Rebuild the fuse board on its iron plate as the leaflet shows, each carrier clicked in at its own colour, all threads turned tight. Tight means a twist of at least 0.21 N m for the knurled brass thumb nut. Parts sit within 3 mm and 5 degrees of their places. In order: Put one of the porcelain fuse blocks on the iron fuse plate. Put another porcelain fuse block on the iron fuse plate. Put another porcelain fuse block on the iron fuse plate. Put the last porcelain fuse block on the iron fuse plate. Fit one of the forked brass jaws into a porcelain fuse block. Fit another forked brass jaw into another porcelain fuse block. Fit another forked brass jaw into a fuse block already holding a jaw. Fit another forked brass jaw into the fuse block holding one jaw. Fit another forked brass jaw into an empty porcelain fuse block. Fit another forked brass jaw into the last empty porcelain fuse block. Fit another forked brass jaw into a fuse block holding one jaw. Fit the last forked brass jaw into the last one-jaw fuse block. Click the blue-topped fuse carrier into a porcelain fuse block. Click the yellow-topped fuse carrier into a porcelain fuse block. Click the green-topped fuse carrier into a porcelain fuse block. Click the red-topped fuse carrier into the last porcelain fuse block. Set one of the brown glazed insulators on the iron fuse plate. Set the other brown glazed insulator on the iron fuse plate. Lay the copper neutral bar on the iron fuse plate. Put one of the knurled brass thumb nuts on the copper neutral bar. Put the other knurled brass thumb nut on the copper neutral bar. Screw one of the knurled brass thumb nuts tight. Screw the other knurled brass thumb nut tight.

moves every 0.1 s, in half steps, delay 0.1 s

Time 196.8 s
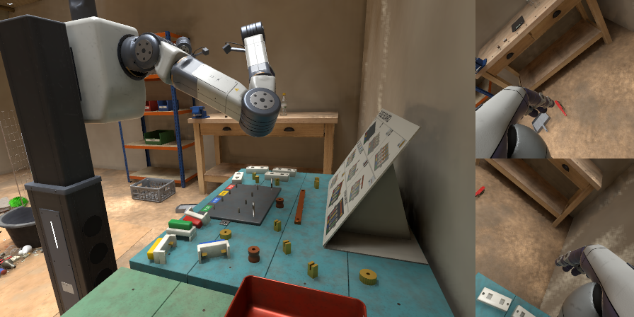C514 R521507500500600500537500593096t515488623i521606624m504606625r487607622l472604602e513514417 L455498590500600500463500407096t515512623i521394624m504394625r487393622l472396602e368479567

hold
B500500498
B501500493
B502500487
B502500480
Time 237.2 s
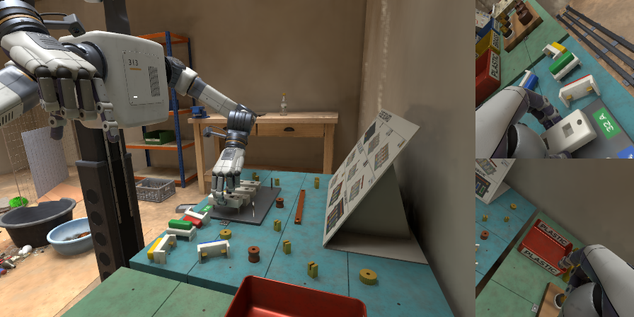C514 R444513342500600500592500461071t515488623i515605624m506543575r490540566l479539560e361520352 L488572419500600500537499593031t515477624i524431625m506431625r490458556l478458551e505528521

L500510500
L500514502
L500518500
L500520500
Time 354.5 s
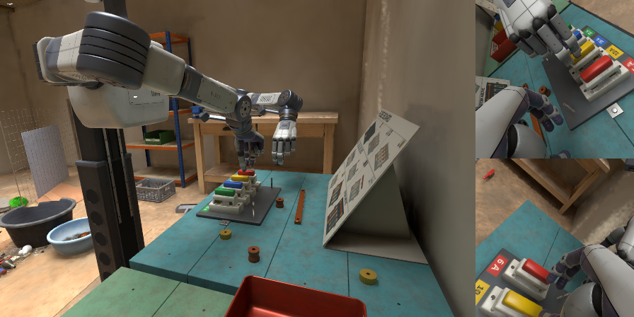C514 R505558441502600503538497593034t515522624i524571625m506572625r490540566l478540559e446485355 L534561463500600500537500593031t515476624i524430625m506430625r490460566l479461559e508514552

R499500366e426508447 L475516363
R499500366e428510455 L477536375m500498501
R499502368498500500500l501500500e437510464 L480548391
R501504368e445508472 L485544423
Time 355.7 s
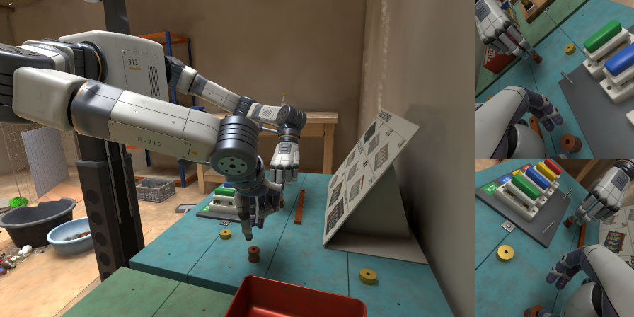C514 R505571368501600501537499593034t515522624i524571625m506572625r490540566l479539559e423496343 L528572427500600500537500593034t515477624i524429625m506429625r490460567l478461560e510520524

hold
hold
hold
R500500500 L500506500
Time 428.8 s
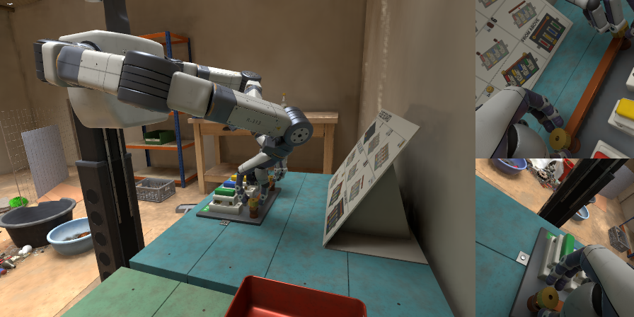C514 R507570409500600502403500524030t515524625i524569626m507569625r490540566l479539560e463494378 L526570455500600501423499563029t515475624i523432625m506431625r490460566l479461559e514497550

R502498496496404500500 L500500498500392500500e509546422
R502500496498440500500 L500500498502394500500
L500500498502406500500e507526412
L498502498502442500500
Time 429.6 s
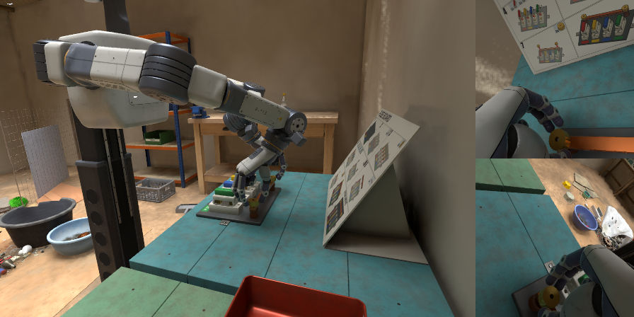C514 R507570409500600500402500479029t515525625i524569626m507569625r490540566l479539560e467492383 L526570455500600500401500485029t515475624i523432625m506431625r490460566l479461559e516506532

L500500498
hold
R500502498
hold
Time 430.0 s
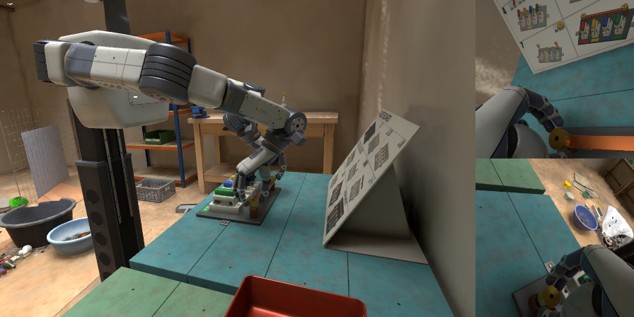C514 R507570409500600500402500479029t515525625i524569626m507569625r490540566l479539560e467492383 L526570455499600500401499486029t515475624i523432625m506431625r490460566l479461559e516506532

hold
hold
R500500500500498500500t500506500i500493500m500495500 Lt500495500i500503501m500505500
hold
Rt500506500i500493499m500495500 Li500504500m500505500
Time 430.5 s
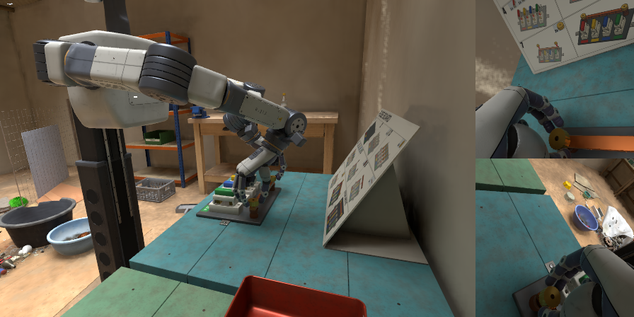C514 R507570408500600500402500478022t515528625i524564626m507566626r490540566l479539560e467492383 L526570455499600500401499486024t515472625i523434626m506434626r490460566l479461559e516506532

R500500500500506500500t500502499i500496499m500499500 L500500500500506500500t500501500i500506500m500500499
R500500500500538500500t500509497i499494498m499496498r500500499l500500499e494502490 L500500500500538500500i500506500
R500500500500574500500t501516495i498491497m499493497r500500497l501500497 L500500500500572500500t500495499i500502499m500504499e502466558
R500500500500600500500t503521494i498489497m499492497 L500500502500596500500t501486496i499503498m500507498r500500498l500500498
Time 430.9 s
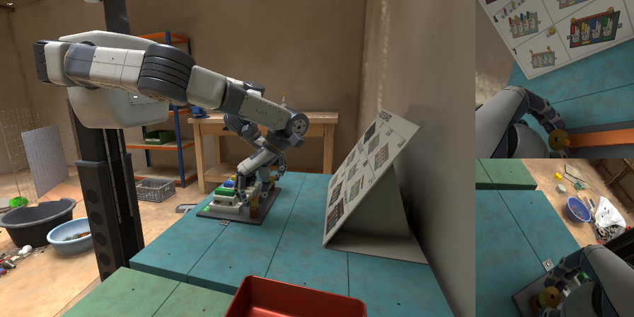C514 R507570408500600500400500504020t514529624i524563626m506565625r490540565l479539558e465493381 L526570455499600500401499510023t515474625i524437626m506434625r490460566l479461559e516503537

R500498502500610500500m500492497r500500497l501501497 L500500502500604500500t501479494i499506497m500509497r500500497e493454580
R498498502500614500500t503519494r500500497l501500497 L500500502498602500500i499507498r500500497l501500497
R500498500500616500500i498489496r500500497l500500498e439504420 L500498500498594500500m500508497r500500497e494452552
R500500500500618500500r500500497l500500498 L500498500498584500500r500500497l501499498
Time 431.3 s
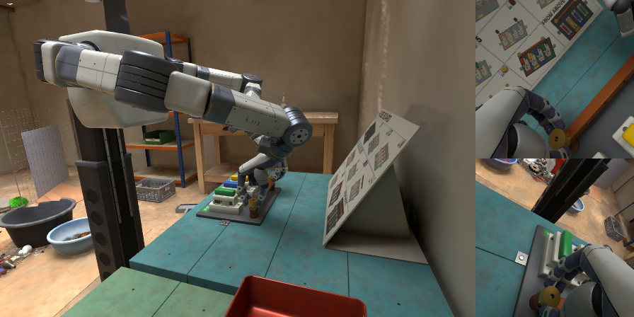C514 R507570408500600499433500574019t515529624i524563626m506564625r490540561l479539555e456496368 L525570455499600501431499572020t516471624i524437625m506436625r490460563l479461556e515494551

R500498500500616498500e421494417 L500500500498576500500r500500497l500500498
R500498500502614498500r500501497l500501498e421486425 L500500500498570500500r500500497l500500498
R500498500502610498500 L502498500498564500500t499484495i499505498l500500498
R500498500502588500500 L502498500500554500500t500482494i499506498r500499497l500499498
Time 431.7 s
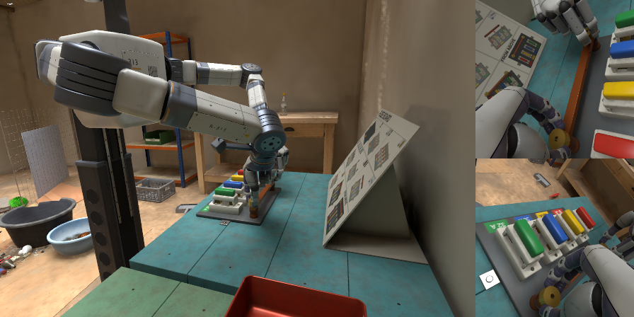C514 R507570408500600499516501599019t515529624i524563626m506564625r491541558l479540552e441493352 L525570455500600501479499598020t516471624i524437625m506436625r490460559l479460553e516482550

R502498500502568500500t503519494r499501499l500501499e465474471 L504498500500544500500t500484495i499505498l500499498e509460472
R502498500500556500500 L504498498500542500500t500482495i499506498e502508496
R502498500500552498500 L504500498500548500500t499481494i499507498r499499499l500499499e495552516
R502498500500550498500r500501499l500501499 L502500500498554500500t498481494
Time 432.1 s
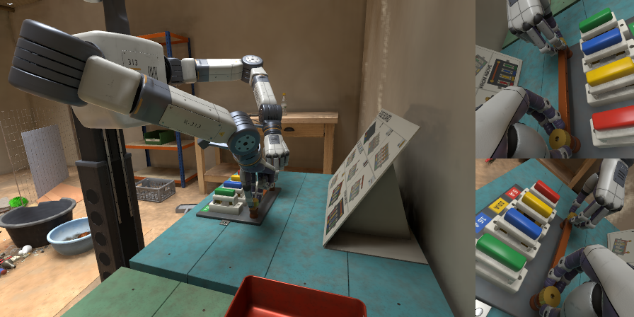C514 R507570409500600500549500587019t515529624i524563626m506564625r490541557l478541552e435487348 L525570455500600501506499600020t517471624i524437625m506436625r490459557l478459552e517482548

R502498500500548500500 L502498500498564500500r500499499l500499499
R502500500500546500500e506458502 L502498498500576500500e496534494
R502500500500546500500 L502500498500592500500
R500498500500546500500 L502500496502604502500t497482494r499498499
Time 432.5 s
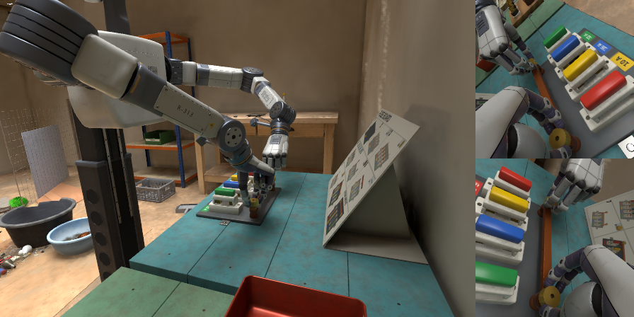C514 R507570409500600500577500563019t515529624i524563626m506564625r490542556l478542551e436479348 L526570455501600500563499578020t517471624i524437625m506436625r490458556l478458551e517491544

R500500500500546500500 L502500496502612502500
R502500500502550500500 L502500496500616500500e510512396
R502498498502556500500 L500500496500620500500
R502498498500560500500 L500498496502620500500
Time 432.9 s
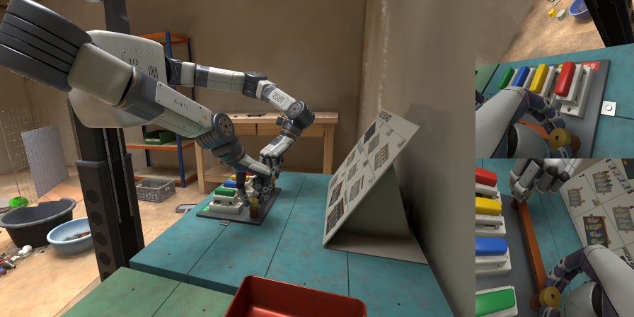C514 R507570409500600501593500537019t514529624i524563625m506564625r490542556l478542551e432486346 L526570455501600499598499518020t517471624i524437625m506436625r490457555l478458551e519495525

R502498500498570500500 L500500496502620500500e496486388
R502498500498584500500 L498500496502620500500
R502498498500596500500e533550531 L498498496502614500500e489478422
R502498498500608500500 L498498498504604500500t496483495m499510497
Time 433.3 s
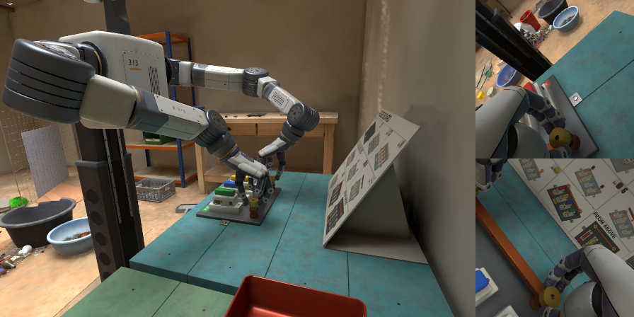C514 R507570409499600501596501473019t515529624i524563625m506564625r490542556l478542551e434497349 L526570455500600499575499433020t517470624i524436625m506435625r490457555l478458551e518492507

R502498498498608500500e560546556 L498498498502574500500
R500498498498602500500e562536560 L498498498502536498500
R500498500498574500500e550516546
R500498500498536502500 L496500498
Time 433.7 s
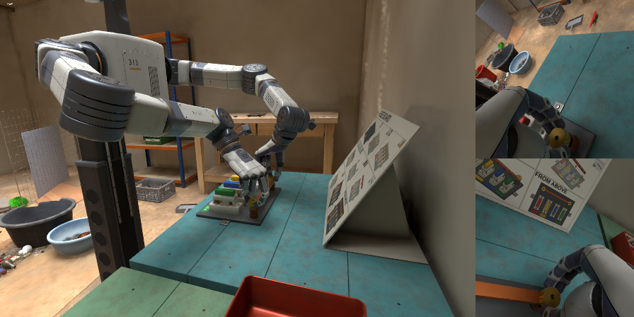C514 R507570409501600501564500423019t514529624i524563625m506564625r490542556l478542551e445504359 L526570455500600499557499418019t516470624i524436625m506435626r490457555l478458551e517490503

Rt505520494r500501499
hold
hold
R500498498t503514496i498492498m500495498 Lt498488497i499506499m500508497
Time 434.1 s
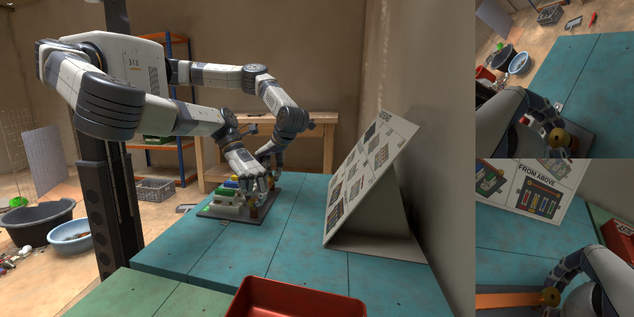C514 R507570409500600500562501422019t515529624i524563625m506564625r490543555l478542551e446504360 L526570455500600499557500418019t516470624i524436625m506435626r490457555l478458551e517490503

R500498498500494500500t501504499i499498499m500498499 L496498498500494500500t499497499i500502499m500502499
R500498498500464500500t500499500i500501500m500501500 L496500498500462500500t500501500i500499500m500499500
R500498498500428500500t500497500i500503500m500504500e460468456 L498500498502424500500t500503500i500496500m500497500e503514528
R498500498500404500500t500497500i500504500m500505500 L498500500502396500500t500503500m500496500
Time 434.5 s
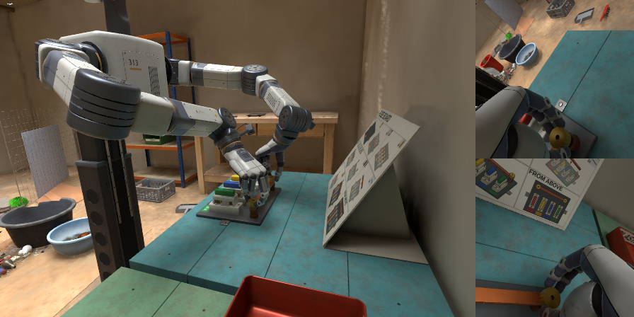C514 R508570409499600500579501439024t515526625i524564626m506566625r490543555l478542551e443502356 L526570455500600500576500435024t515472624i525433626m506433626r490457555l478458551e517492505

R498500498500394500500m500503500e442452446 L500500500500382500500m500497500e511512574
R496502500500398500500 L500500504500378500500
R498500502502406500500i500502500r500500503l500499501 L502500504500374500500t500501500r500501502l500501501e506504610
R498502502502418500500 L500500504498376500500r501504503l501503503
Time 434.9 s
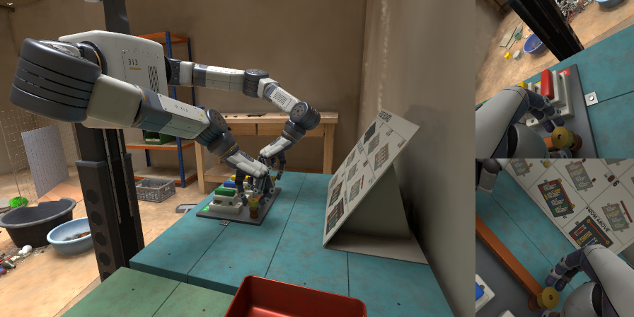C514 R507570409499600499600501505029t515524625i524568625m506569625r490543556l478542551e433493347 L526570455501600501599499513028t516474624i525432626m506430626r490457556l478458551e519494522

R498500500502424500500r500499503l501498505e498440492 L500500502498376500500i499499500m500501500r500502506l501502505e495490618
R496502498502432500500t500501500r500497504l501499503 L498500502498380502500r500501504
R498500498502438500500r500499504 L498498502498390502500r500500503l500500502e488472591
R500500498502448502500l501498503e535432521 L498498502498414500500m501500500r500500502l500500502e494480550
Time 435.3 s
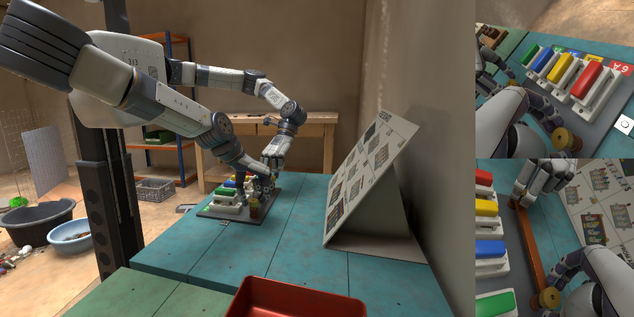C514 R507570409500600500585500553029t515525625i524569625m506569625r490540561l479540555e435480347 L526570455500600501556499583029t515475624i524431626m506431626r490459561l478461556e518491543

R504498498500458500500r500500502e519470513 L498498502498438500500r500500502e495486528
R504500498500462500500r500500502e494524496 L498500502498450500500r500500502e497468522
R500502498500454500500r500500502l500500502 L498500500500452498500r500500502l501500502
R498502498500444500500r500500502 L500500500500452498500r500500502
